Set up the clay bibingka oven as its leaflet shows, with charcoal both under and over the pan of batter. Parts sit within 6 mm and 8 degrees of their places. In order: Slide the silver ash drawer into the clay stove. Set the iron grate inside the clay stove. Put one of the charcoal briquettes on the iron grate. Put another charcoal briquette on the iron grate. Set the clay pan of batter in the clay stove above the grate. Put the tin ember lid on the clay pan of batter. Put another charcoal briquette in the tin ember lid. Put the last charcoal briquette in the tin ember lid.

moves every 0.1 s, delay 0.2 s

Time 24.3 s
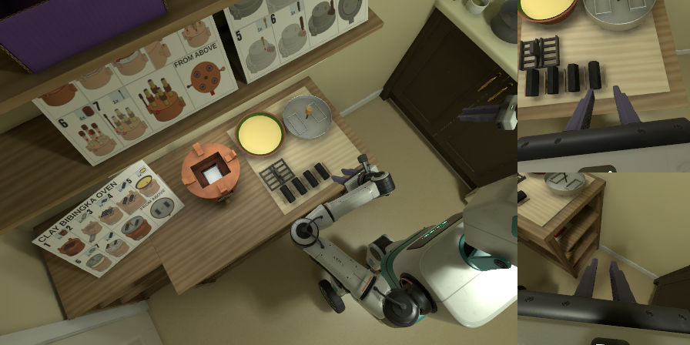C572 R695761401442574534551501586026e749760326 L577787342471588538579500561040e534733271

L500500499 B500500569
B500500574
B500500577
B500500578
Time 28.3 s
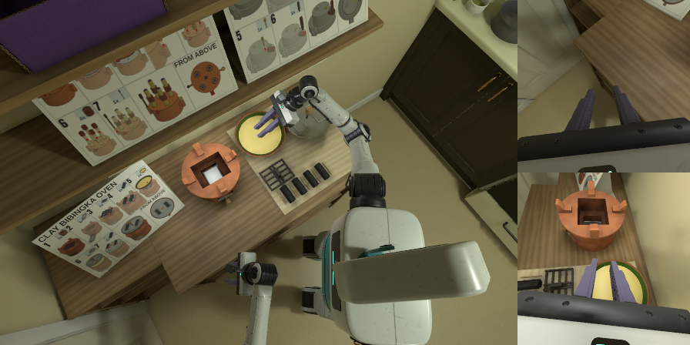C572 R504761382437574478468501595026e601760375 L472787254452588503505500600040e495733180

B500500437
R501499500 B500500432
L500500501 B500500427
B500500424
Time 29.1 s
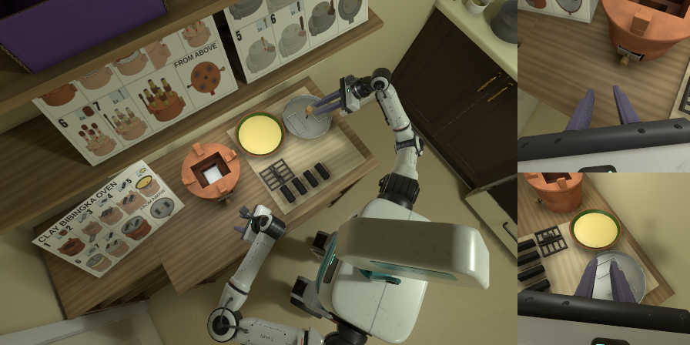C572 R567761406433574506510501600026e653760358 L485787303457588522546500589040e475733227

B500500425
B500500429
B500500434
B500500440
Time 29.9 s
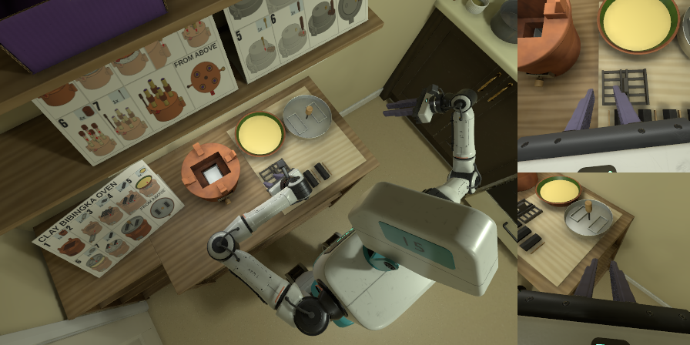C572 R632761403441574533549501587026e691760325 L516787342470588538578500562040e475733275

R499500500 B500500479
B500500488
R498500500
hold
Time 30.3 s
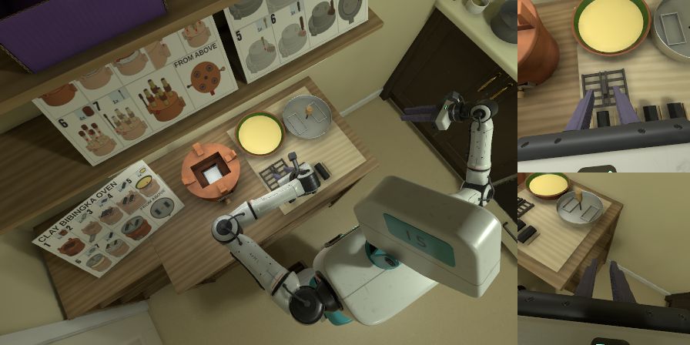C572 R645761398444574537556501583026e696760317 L523787347473588540583500556040e477733282

hold
hold
L497508503
L494516506
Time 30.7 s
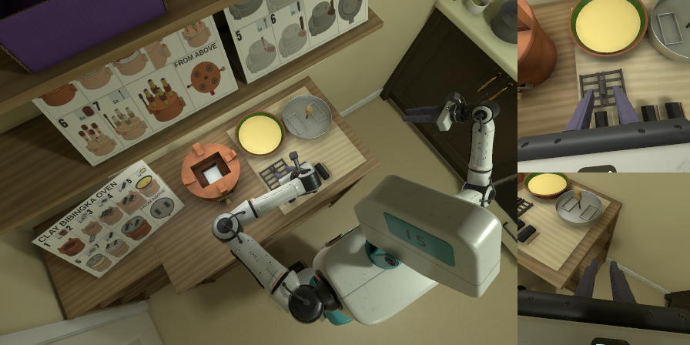C572 R645761398445574538557501582026e696760318 L523787348473588540583500555040e477733282

L492521507500499500500
L492522507
L494519506
L496513504
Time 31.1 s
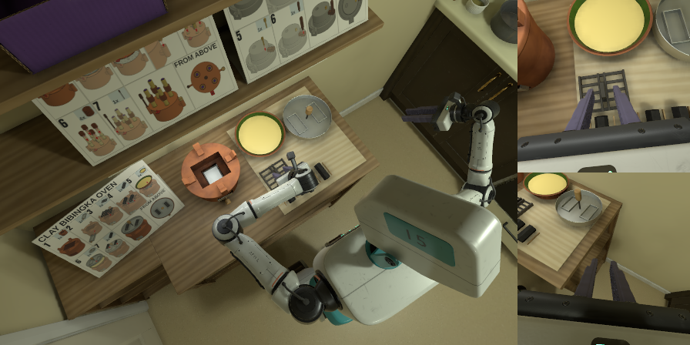C572 R645761398445574538557501582026e696760318 L521795350473588540583500556040e477737281

L498506503
hold
hold
hold
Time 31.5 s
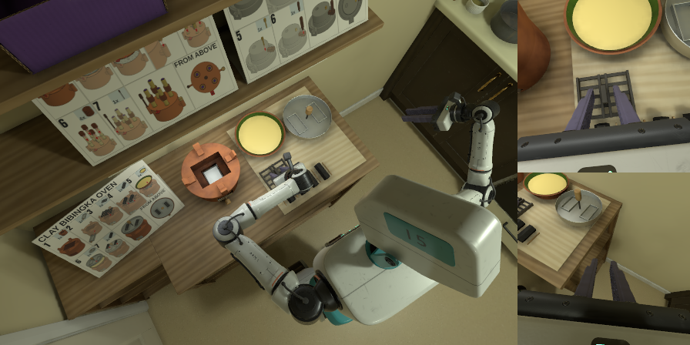C572 R645761398445574538557501582026e696760318 L519799352473588540583500556040e477739280

L500500500500500500460
hold
hold
hold
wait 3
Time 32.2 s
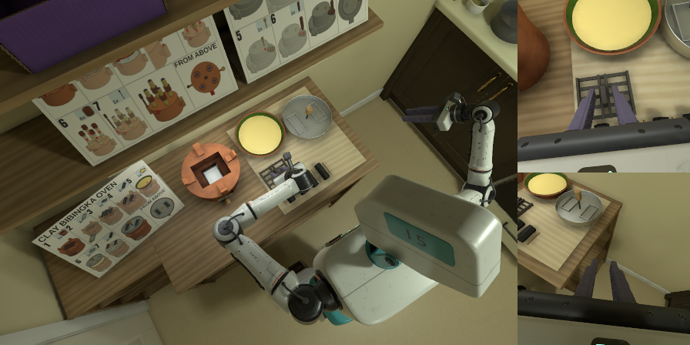C572 R645761398445574538557501582026e696760318 L519799352473588540583500556024e477739280

hold
L500494500
L500484500
L498469500
L494456499
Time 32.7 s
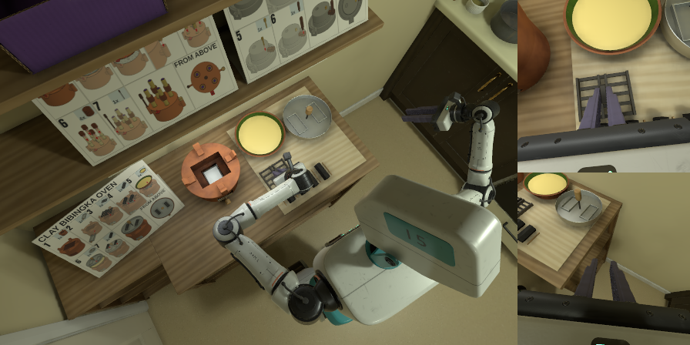C572 R645761398445574537557501582026e696760318 L519799352473588540583500556012e477738280

L485451500
L475453500
L469455499
L467456498501501501500
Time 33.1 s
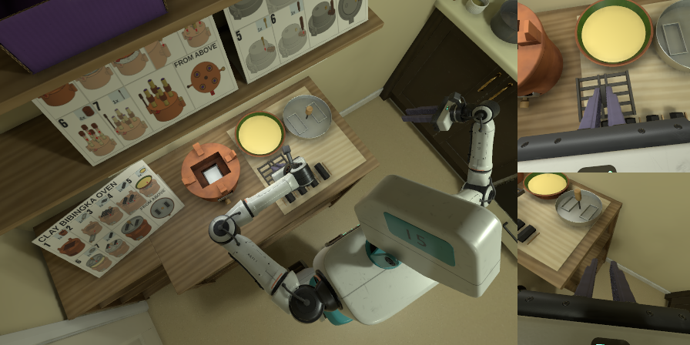C572 R645761398445574537557501582026e696760318 L514779351473588540583500556012e472728278

L464460498
L459466498
L453476498500500500500
L449489498e484494471
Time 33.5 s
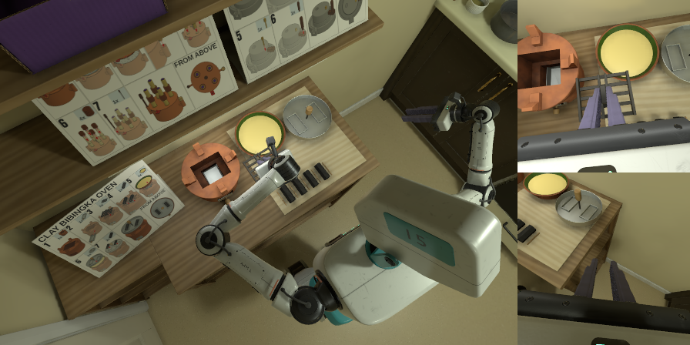C572 R645761398445574537557501582026e696760318 L499761350473587540583500555012e465720269

L447497498e486497471
L446499498500501501500
L447499497
L448500497
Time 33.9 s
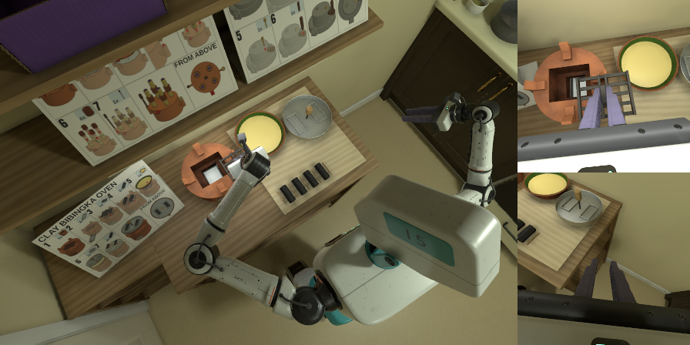C572 R645761398445574537557501582026e696760318 L476757349474588540584500555012e459718256

L457506497
L472516498501500500500
L485520499
L495516500
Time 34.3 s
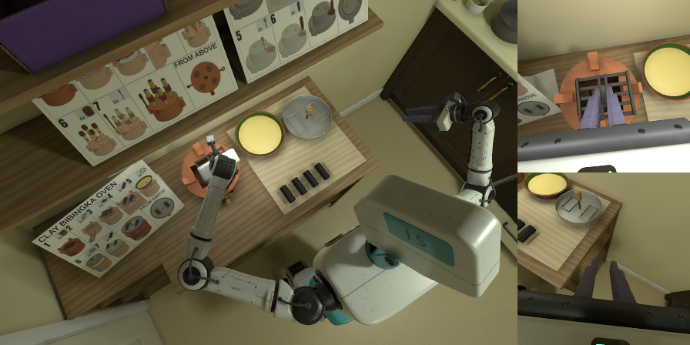C572 R645761398445574538557501582026e696760318 L455760348474588540584500554012e457721249

L500509499
L501503499
hold
hold
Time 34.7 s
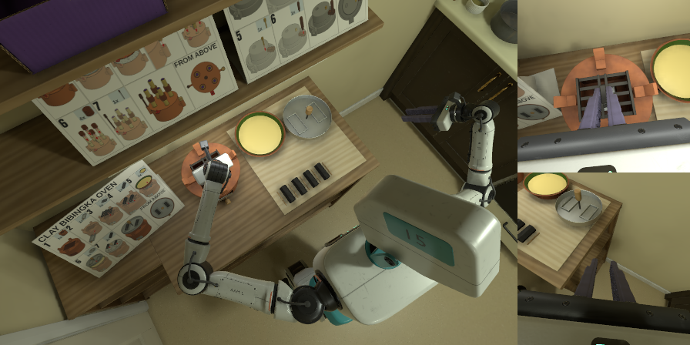C572 R645761398445574537557501582026e696760318 L452766347474588541584500554012e456723247

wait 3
L501498500
hold
hold
L500498500
hold
L500500500
L500507499
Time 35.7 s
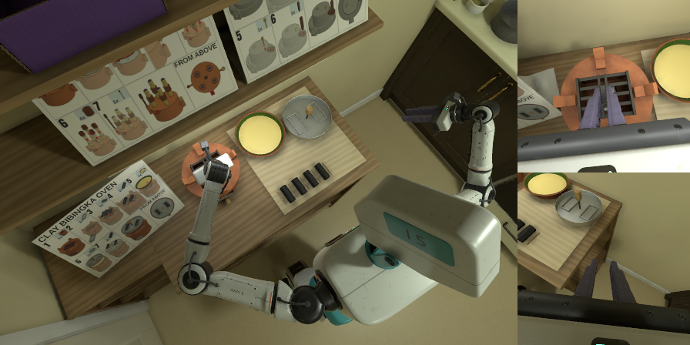C572 R645761398445574537557501582026e696760318 L453766348474588541584500554012e457723248

L500515499499501500500
L500520500
L500522500
L500523499
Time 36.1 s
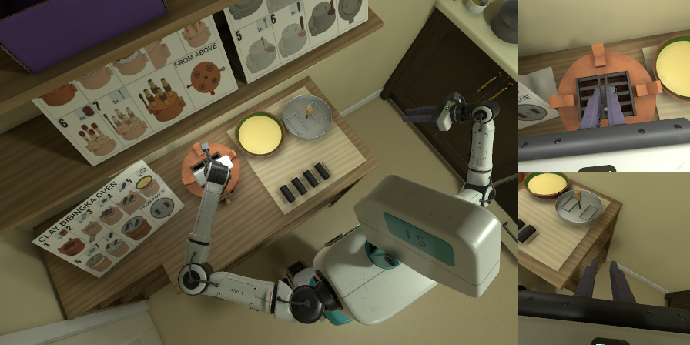C572 R645761398445574537557501582026e696760318 L452773348475588540585500553012e457725247

L500522499
L501518500
L501513500
L501506499
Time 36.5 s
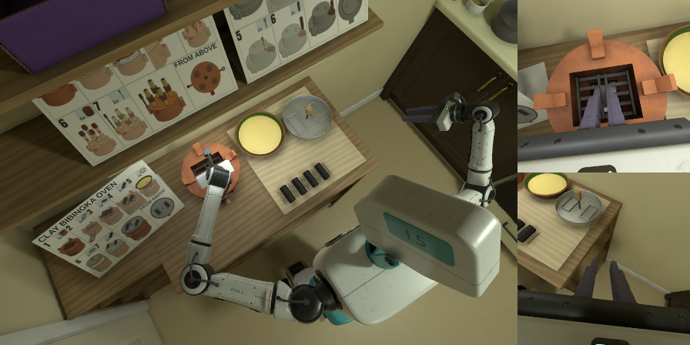C572 R645761398445574537557501582026e696760318 L452783348475588540585500553012e457729246

L500501499
hold
L500499500
L500500500500500500540
L500500500500500500540
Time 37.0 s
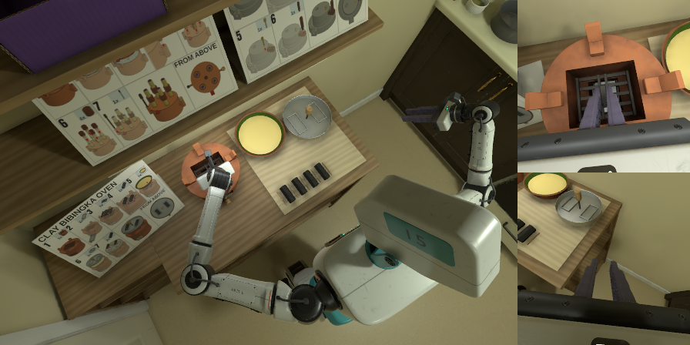C572 R645761398445574538557501582026e696760318 L452785347475588540585500553012e457730246

L500500500500500500540
L500500500500500500540
L500500500500500500540
L500501499500500500532
hold
